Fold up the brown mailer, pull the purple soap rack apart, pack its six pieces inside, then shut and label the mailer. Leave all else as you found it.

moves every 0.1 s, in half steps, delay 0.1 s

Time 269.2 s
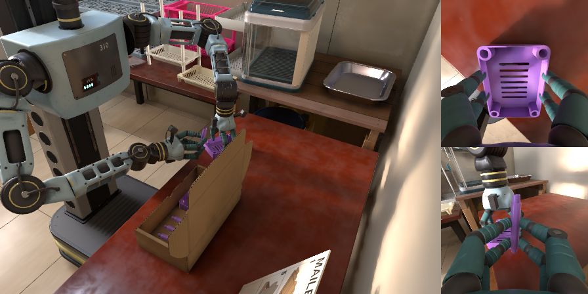C538 R486661463583517553552510415007t519490630i519513630m481511630r481489630e384644384 L507682488499600500545500411083t519549631i519450632m481450631r481549632e490603559

R479462479497526540500e520472477 L499482501
R483472466500522542500e523460469 L500458500500500500500
R485482450501518544500e524448459 L501442499500492500500
R485486442503514545500 L499444496500482500500
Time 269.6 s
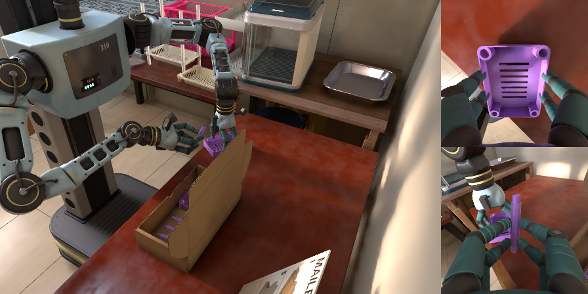C538 R483655458583540540534521408007t519490630i519513630m481511630r481489630e388637378 L507677488499600499546500411083t519549631i519450632m481450631r481549632e490601560

R487488436504514547500 L497460494500468500500
R490490436503514548500 L497474494500460500500
R492492435503516548500 L499482493500454500500
R490492436500518548500 L497486494500454500500
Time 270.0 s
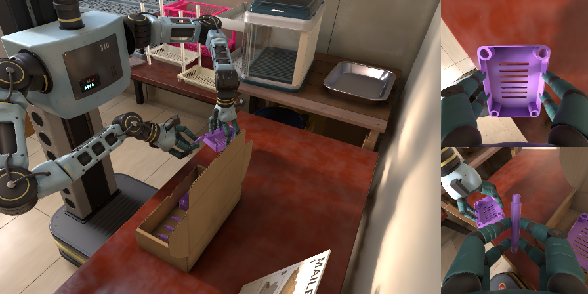C538 R481655449573558535521529407007t519490630i519513630m481511630r481489630e390630372 L507671487499600499561500421083t519549631i519450632m481450631r481549632e490600560

R492490435498520547500 L497486494501454501500
R492490435498520547500 L497486494501454501500
R492490435497520545500t499530481i500457466r500541466e523458489 L499486493500454500500
R493490436497522545500e525460492 L497486492501454499500
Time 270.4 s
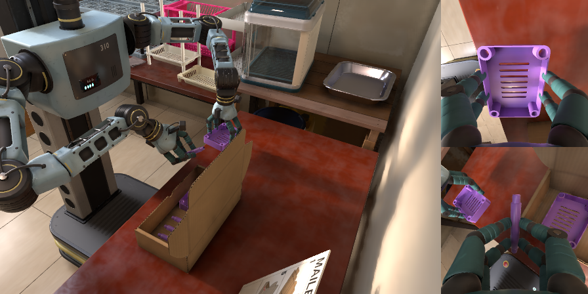C538 R478654438558577527502532405007t519490631i519513630m481511630r481489630e392622369 L507669486499600499580500440083t519549631i519450632m481450631r481549632e490600560

R495492438496524544500 L497486492501454499500
R500494441493524544500 L499486493500452500500
R516500448491526542500 L499486493500452500500
R531506455491526542500 L499486493500454500500e504492493
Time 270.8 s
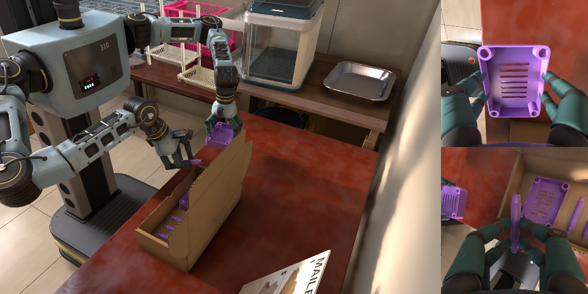C538 R477654427539590519483527405007t518490631i519513630m481511630r481489630e396616368 L507667485500600500593500464083t519549631i519450632m481450631r481549632e491599559

R543510463489526542500 L497486494500454500500
R545514466487526541500 L497486494500454500500
R544512468486526540500 L497486494500452500500
R543518469484526538500 L497484492500454500500
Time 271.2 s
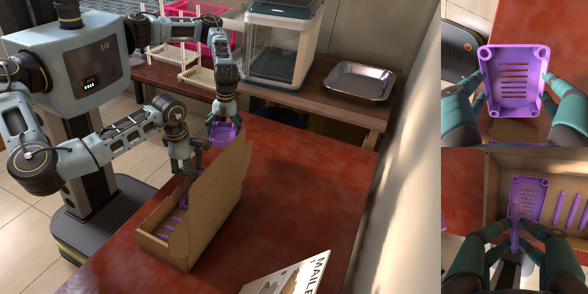C538 R484656420515599508461513409007t518490631i519513630m481511630r481489630e411613375 L507665484500600500600500494083t519549631i519450632m481450631r481549632e491598558

R534542475486522528500 L497484492500454500500
R524572482489514520500 L497486492500454500500
R513600490493508510500 L497486494500452500500
R506610494e504538524 L497486494500452500500
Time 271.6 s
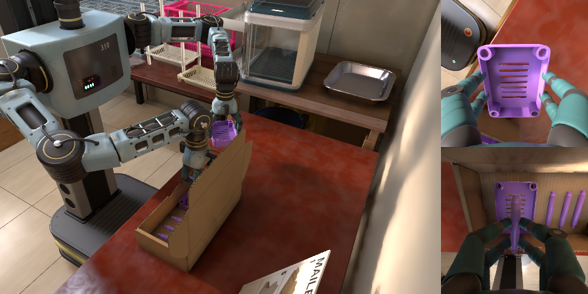C538 R488664416500600501452501412007t518490631i519513630m481511630r481489630e418612382 L507663483500600500598500518083t519549631i519450632m481450631r481549632e492598558

R500602497e499534516 L499484493500454500500
R499580499t500523487i500465477m500466477r500534477 L497486492500454500500
R499548499t500508496i500487494m500487494r500513494 L497486492500454500500
Rt500499500i500501500m500501500r500499500 L496486493499452499500
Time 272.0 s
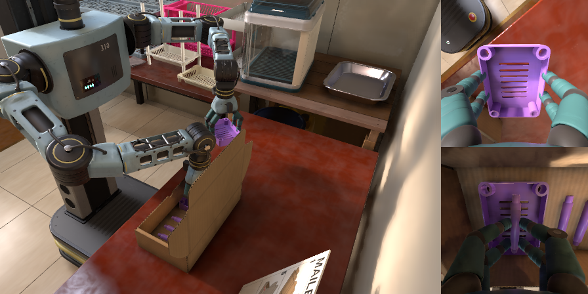C538 R489680416499600500451499413007t518490631i519513631m481512630r481488630e419618385 L506660481500600500590500545083t519549631i519450632m481450631r481549632e492598557

Rt500497500i500503500m500503500r500497500 L497484494499454499500e503490494
Rt500496500i500505500m500505500r500496500 L497484494500454500500
Rt500491500i500508500m500508500r500492500 L497484492500454500500
R499494501t500493500i500506500m500506500r500494500 L497486492500452500500
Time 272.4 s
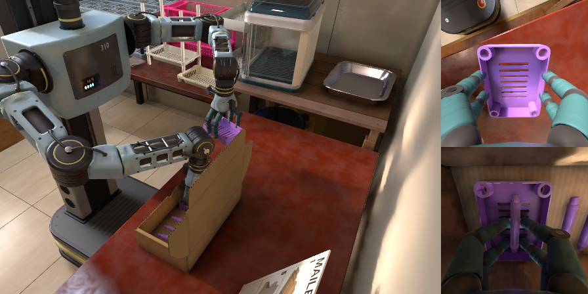C538 R489681416500600500451500413016t518485631i519517631m481516631r481484631e419619385 L506658480501600499574500567083t519549631i519450632m481450631r481549632e492597556

R499466501i500502500m500503500 L497486492500452500500
R496432501r500499500 L497486494500456500500
R493398501 L499490496500468500500
R484382501t500496500i500504500m500505500r500496500
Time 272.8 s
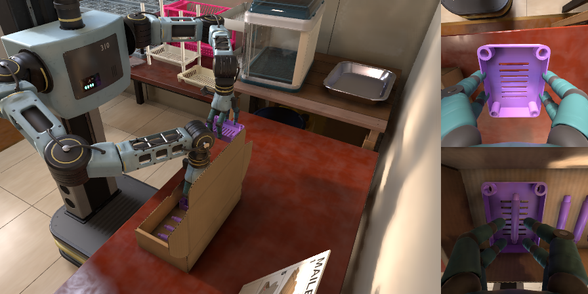C538 R489673416500600500451500413026t518479631i519521631m481520631r481479631e419616384 L506656479501600500551500586083t519549631i519450632m481450631r481549632e493597555

R468390490500496497500
R448412470499490496500e459468448 L497498500
R424442446497482492500r500498500e427476429
R408462428497478489500
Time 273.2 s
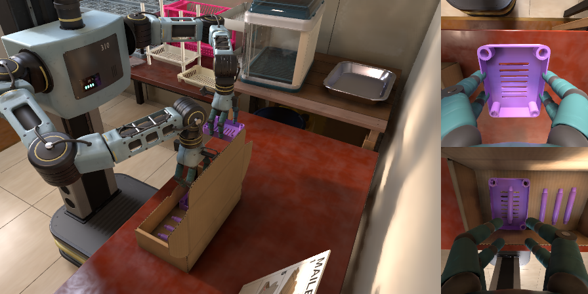C538 R482657412504600499455501411034t518475631i519525631m481525631r481476631e413610376 L506655479501600499549500587083t519549631i519450632m481450631r481549632e493597555

R396474418496476487500
R393478415496474487500 L497498500499500499500
R393480415494474489500
R393480415494474489500
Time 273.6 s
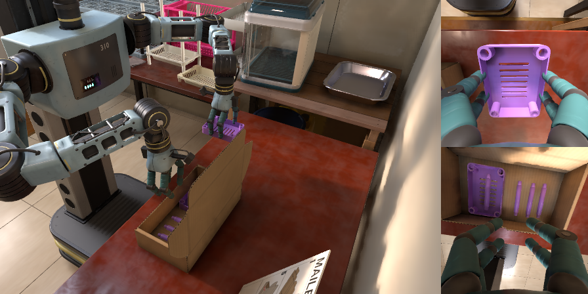C538 R467653400512599498467502406034t518475631i519525631m481525631r481475631e397609366 L506655479501600499549500587083t519549631i519450632m481450631r481549632e493597555

R393480415494474489500
R397480419494476489500
R425486442494482491500
hold
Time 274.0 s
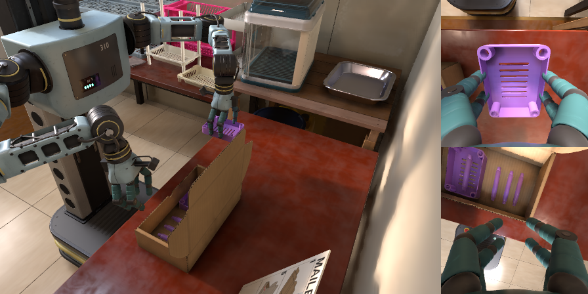C538 R450650386520598497481501402034t518475631i519525631m481525631r481475631e371604359 L506655479501600499549500587083t519549631i519450632m481450631r481549632e493597555

hold
hold
L500500500
hold
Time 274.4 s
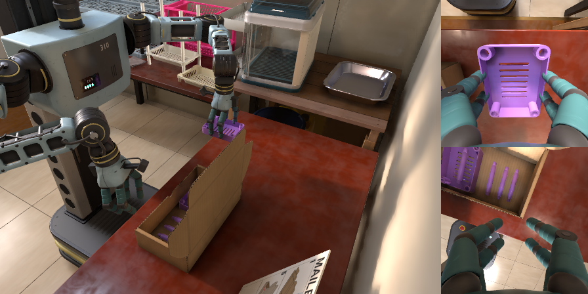C538 R447649384521598496484500401034t518475631i519525631m481525631r481475631e364602359 L506655479501600499549500587083t519549631i519450632m481450631r481549632e493597555

hold
hold
R497498500
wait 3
B500499500
B504491500
B510477499
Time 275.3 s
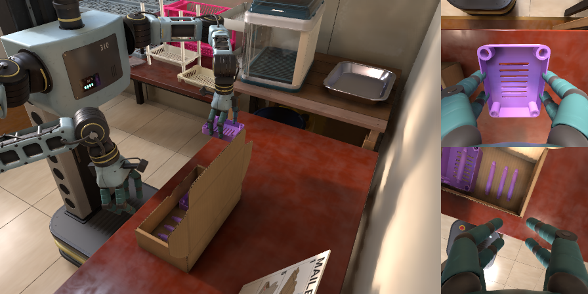C538 R447649384521598496483500401034t518475631i519525631m481525631r481475631e364602358 L506655479501600499549500587083t519549631i519450632m481450631r481549632e493597554

B515466499
B515464498
B512472499
B506486499
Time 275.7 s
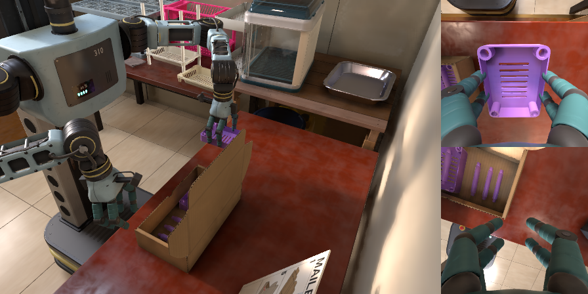C538 R445649370521598496483500401034t518475631i519525631m481525631r481475631e362602347 L505655465501600499550500587083t519549631i519450632m481450631r481549632e492597542

hold
hold
hold
hold
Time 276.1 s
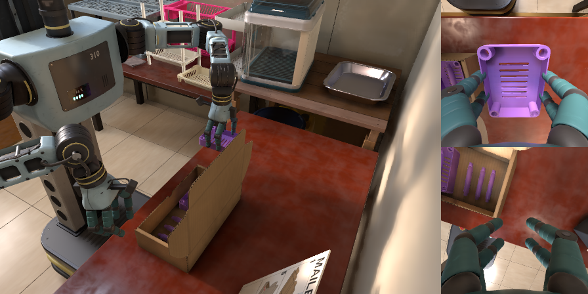C538 R445649368521598496483499401034t518475631i519525631m481525631r481475631e361602343 L504655463501600499550501587083t519549631i519450632m481450631r481549632e491597538

hold
hold
hold
R489496508497484506500
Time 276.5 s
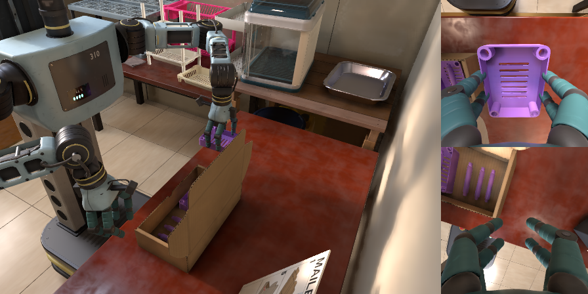C538 R445649367521598496483500401034t518475631i519525631m481525631r481475631e361602343 L504655462501600499550500587083t519549631i519450632m481450631r481549632e491597538

R479496515496470510500 L494498494
R472494523494458514500 L472496463
R470494524496454516500 L448494428
R467494524496452516500 L428492399
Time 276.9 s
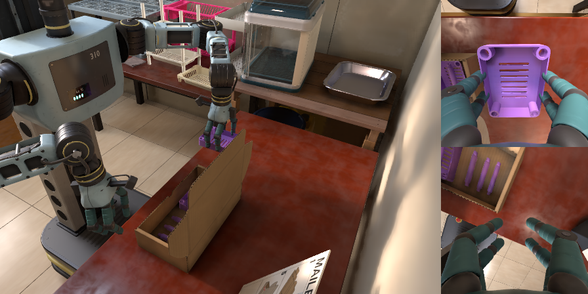C538 R441648370516599497499497400034t518475631i519525631m481525631r481475631e362601343 L502655459501600499550500587083t519549631i519450632m481450631r481549632e493597534

R469494523497452517500 L423492388
R469494523499452516500 L420490385e515500378
R469494525500452517500 L421490387e506500376
R469494525501452516500 L430492381e496500371
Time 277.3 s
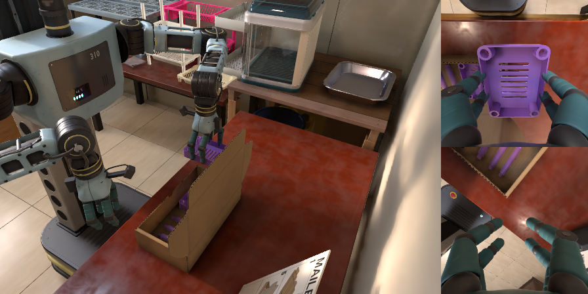C538 R437648373509600498524496403034t518475631i519525631m481525631r481475631e362601343 L491654443501600500550500587083t519549631i519450632m481450631r481549632e496598519

R470494524501454516500 L440496377e486500370
R479494515501468510500 L447498373
L448500371
R496498504 L448498371
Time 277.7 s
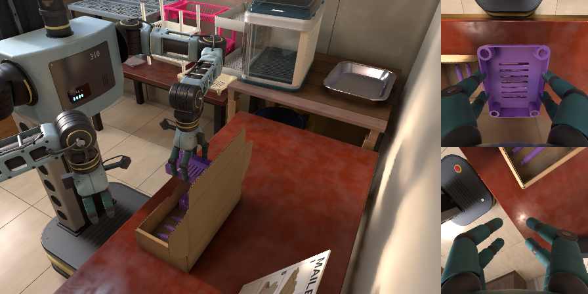C538 R432647377501600500549499413034t518475631i519525631m481525631r481475631e364601343 L480653422501600500550499587083t519549631i519450632m481450631r481549632e494598497

L452500373
L472506381
L498518395
L520546424
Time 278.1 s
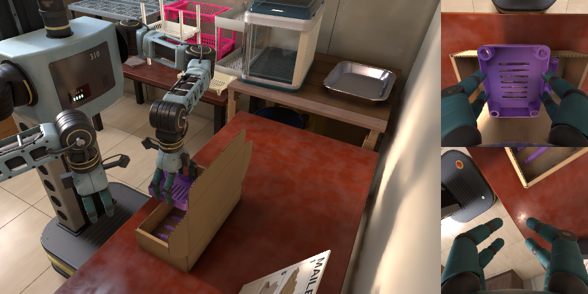C538 R431647377500600500551500414034t518475631i519525631m481525631r481475631e364601343 L473654400501600500550499587083t519549631i519450632m481450631r481549632e485598476

L530576453
L526594480e473538476
L517598494e480540489
L507584501
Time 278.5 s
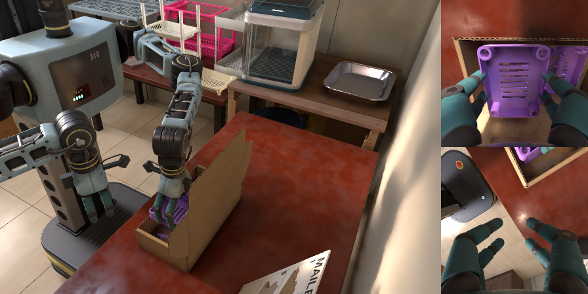C538 R431647377500600500551500414034t518475631i519525631m481525631r481475631e364601343 L476664390501600500550500587083t519549631i519450632m481450631r481549632e476603466

L503566503t500473498i500543494m500544493r500457494
L501540504t500491501i500515501m500515501r500485501
Lt500501500i500499500m500499500r500501500
Lt500503500i500497500m500497500r500503500
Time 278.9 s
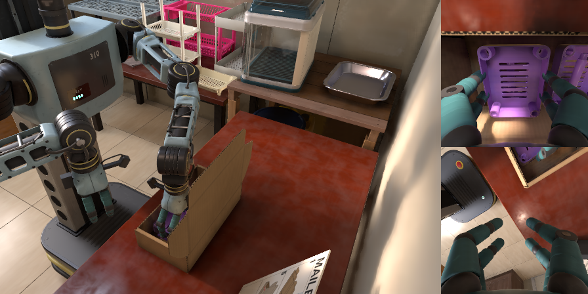C538 R431647377500600500550500414034t518475631i519525631m481525631r481475631e364601343 L477677390501600499550500587085t519550631i519449632m481450631r481550632e474608466

Lt500504500i500496500m500495500r500505500
Lt500507500i500494500m500494500r500506500
Lm500496500
Lt500503500i500499500r500502500
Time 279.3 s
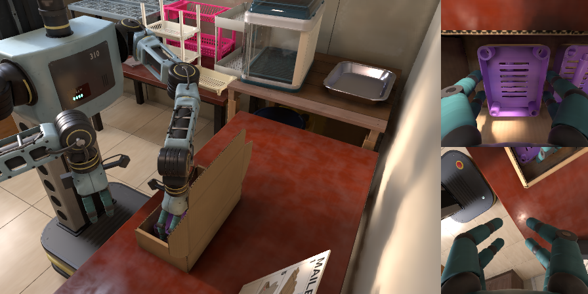C538 R431647377500600500550500414034t518475631i519525631m481525631r481475631e364601343 L477677390501600499550500587094t519555631i519444632m481445631r481555632e474608466

hold
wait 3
L499494501
L499470501
L499440501t500506500i500493500m500493500r500507500
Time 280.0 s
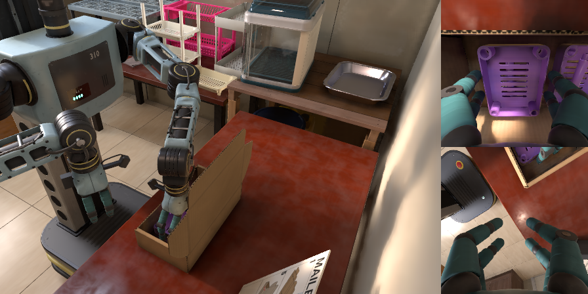C538 R431647377500600500550500414034t518475631i519525631m481525631r481475631e364601343 L477677390501600499550500587098t519558631i519443632m481443631r481557632e474608466

L499412504t500508500i500491500m500491500r500509500
L497396503
L496388504r500503499e513446501
L496388504e508444497
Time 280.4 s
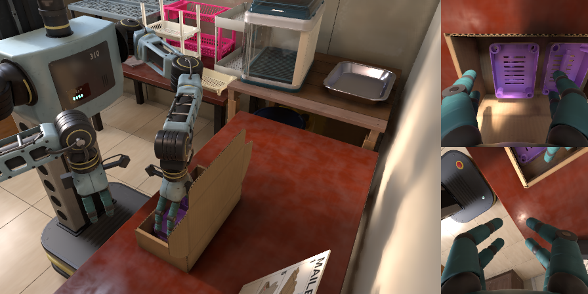C538 R431647377500600500550500414034t518475631i519525631m481525631r481475631e364601343 L476660390502600499550500587112t519566631i519434632m481434631r481566632e478601467

L496418504
hold
L499486504
hold
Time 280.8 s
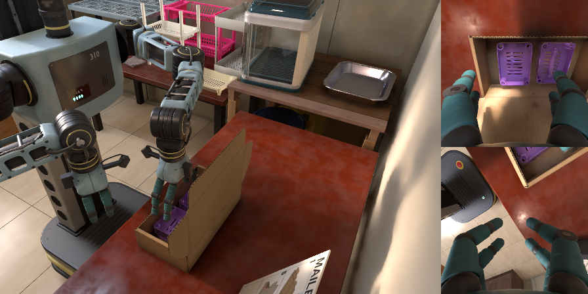C538 R431647377500600500550500414034t518475631i519525631m481525631r481475631e364601343 L476650390502600499550500587112t519566631i519434631m481434631r481566631e479596468

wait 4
R500498503
hold
hold
R520470492504506487500t500502499i500497499m500497499r500503499 L510494530489510497500t500488500i500512500m500512500r500488500
R541442482509514475500t500509498i500487497m500487497r500513497 L520490559479522496500
R558418473514520463500t500503499i500495499m500495499r500505499 L528486585470532493500t500489499i500510499m500510499r500489500
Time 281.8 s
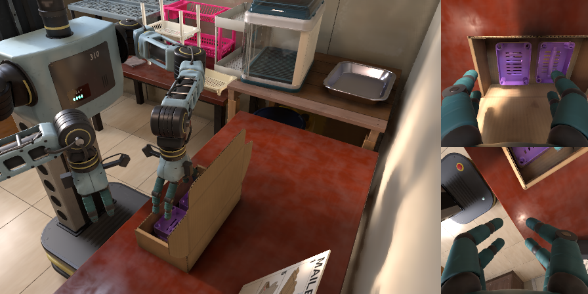C538 R433645376503600501549500413031t518477630i519524630m481524630r481477630e364601343 L477650392502600496552502585103t519559632i519440632m481439632r481560631e480596469

R564412471516522462500t500509498i500486496m500486496r500514496 L531486593467534493500t500489500i500509499m500510499r500489500
R564412468517522460500t500496502i500505502m500505502r500495502 L529486592469534491500t500488500i500510500m500511500r500489500
R564416465519520462500t500495502i500507502r500493502 L529486592469534489500t500488500i500511500m500512500r500489500e542504644
R564430462516506470500e507488499 L529486592470534487500t500489500i500511500m500512500r500489500
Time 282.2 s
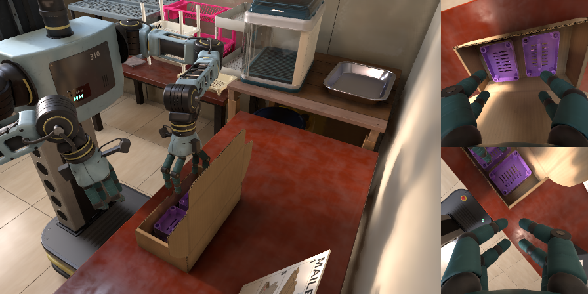C538 R444630371525596509537499407020t518481630i519516629m481517629r481484629e361598343 L482648406505597477568514572076t519544631i519452631m481452631r481547631e492597491

R565448458511490480500 L529486592469534486500t500488500i500511500m500511500r500489500
R568466452506474489500 L529488592470534484500t500488500i500511500m500512500r500489500
R569482448501462496500 L531488591470532482500t500488500i500511500m500512500r500488500
R569488445499456499500 L531488591470530479500t500495500i500512500m500512500r500488500
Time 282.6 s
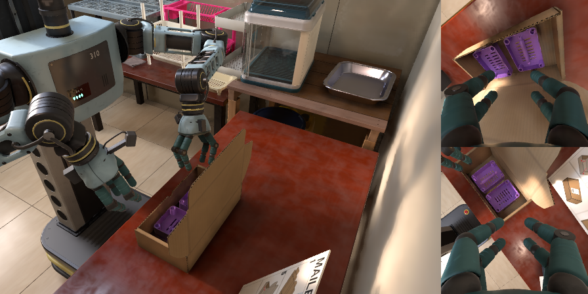C538 R456622364535592518543501410030t518477631i519523631m481522631r481477631e364597343 L487645421507591458582519555048t519529631i519465632m481466631r481534631e496598516

R568492444499452499500 L529488589470530479500t500496500i500511500m500505500r500494500
R568494444500452497500 L529488589469530477500i500506500m500506500r500494500
R567498448500454497500 L529486589470528476500t500496499i500504499m500505499r500495499
R561524468500464497500 L529488589470526476500t500491497i500512496m500514496r500486496
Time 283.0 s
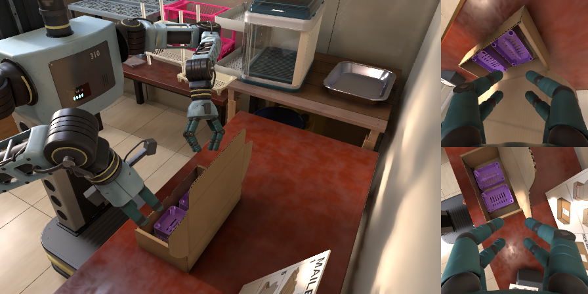C538 R467620354529592527566501425030t518477631i519523631m481523631r481477631e378598343 L493643435509580441592516536032t519524631i519475632m481475631r481525632e490599541

R551548489499474499500 L529488589470526473500t499500500i500501500m500501500r500499500
R531548503 L531488588470526473500t500503501
R516530504 L535488581473526473500
L551490551483530480500
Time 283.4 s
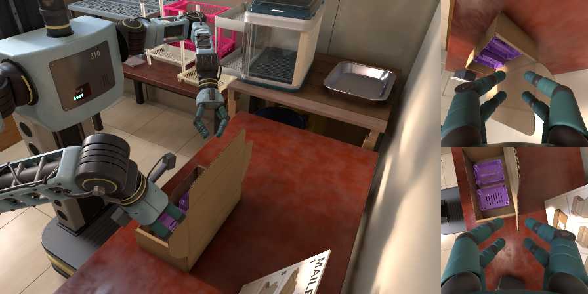C538 R476626351525591532576501435030t518477631i519523631m481523631r481477631e390600346 L499640451510566425598505517029t519523631i519478631m481478631r481522631e472595565

R499502501499500499500 L568492514494538489500i500499500
L581492485503544494500
L584490471504548499500
L582490469503548500500
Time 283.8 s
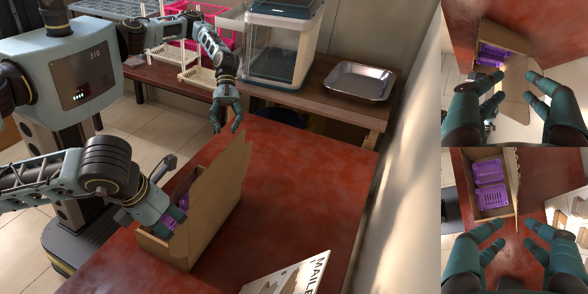C538 R476627351526591531576500436030t518477631i519523631m481523631r481477631e389600346 L509640452498564423600500498030t519523631i519477631m481477631r481523631e474596564

L581490471500548500500
L582490472496548501500e568522393
L576494469493546501500e563518384
L552512456493536501500e548518393
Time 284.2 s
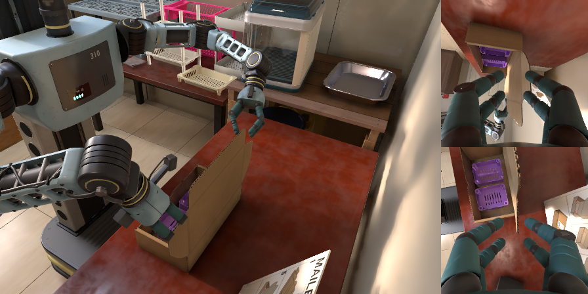C538 R476627352526591531576500435030t518477631i519523631m481523631r481477631e389600346 L523638448475564427595502469030t519523631i519477631m481477631r481523631e486600549

L523530444494524500500e534522407
L503530455497512497500
L497518475
hold
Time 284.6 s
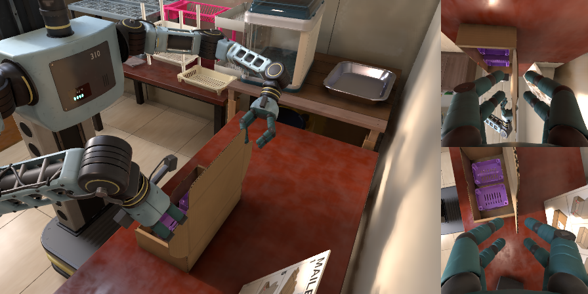C538 R476627351526591531576500435030t518477631i519523631m481523631r481477631e389600346 L527642439464561429589501455030t519523631i519477631m481477631r481523631e492604532

hold
hold
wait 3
R499500499
hold
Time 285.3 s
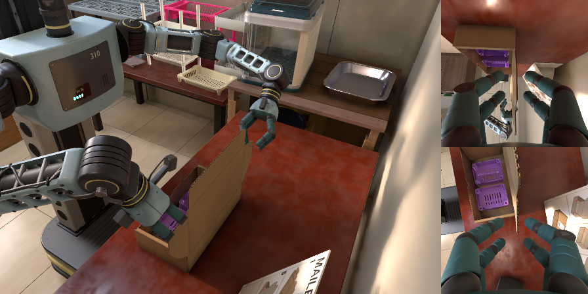C538 R476627351526591531576500436030t518477631i519523631m481523631r481477631e389600346 L527642439465561429590500456030t519523631i519477631m481477631r481523631e492604533

hold
hold
R504520510 L490514484501500501500
R511540517501500501500 L485528467
R517558523501502501500 L479540453501498501500
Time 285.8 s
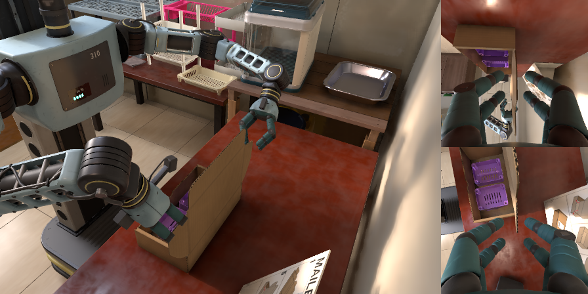C538 R476628352526591531576500436030t518477631i519523631m481523631r481477631e390601346 L527643438465562430590501456030t519523631i519477631m481477631r481523631e493605531

R518560521e514516506 L480538452
R513542516 L483528466
R506520509 L490514484500498500500
R500504503500500500500
